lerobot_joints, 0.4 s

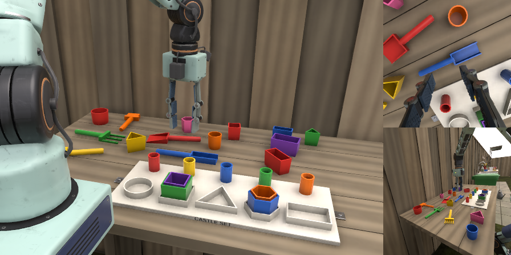R joints -26 37 -54 107 36 55 -34, 478 -118 869, -1 0 -100, -18 -98 0, 52. Torso joints 277. Base. Camera -315 -345 1202, 89 23 -39, 26 -97 1
{"j1.pos": -26.2, "j2.pos": 36.8, "j3.pos": -53.8, "j4.pos": 107.2, "j5.pos": 35.8, "j6.pos": 55.5, "j7.pos": -33.6, "grip.pos": 38, "t1.pos": 277.0, "forward.pos": 0.0, "left.pos": 0.0, "turn_left.pos": 0.0}

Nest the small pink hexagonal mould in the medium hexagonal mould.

{"j1.pos": -21.4, "j2.pos": 48.9, "j3.pos": -50.5, "j4.pos": 84.7, "j5.pos": 39.8, "j6.pos": 65.7, "j7.pos": -19.4, "grip.pos": 38, "t1.pos": 277.4, "forward.pos": -0.1, "left.pos": 0.0, "turn_left.pos": 0.0}
